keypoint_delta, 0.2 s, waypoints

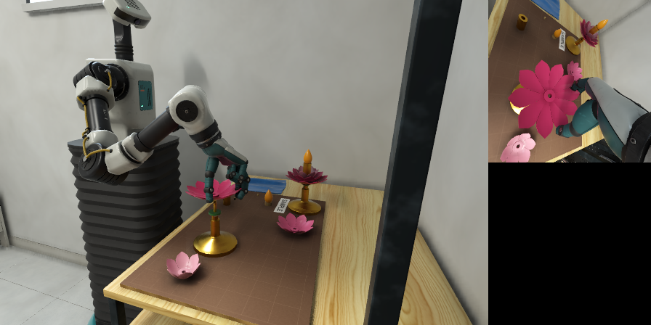R -40 241 601, 2 97 -25, 75 15 65, 72, tips 15 2 125, 23 92 125, 6 86 125, -10 43 56, -22 42 51. Base. Camera 407, 0 26 97, 100 -1 0

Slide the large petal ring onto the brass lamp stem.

R504505499506502511482500492t501511501i499490500m500500500r500500500l500500500 B500500500
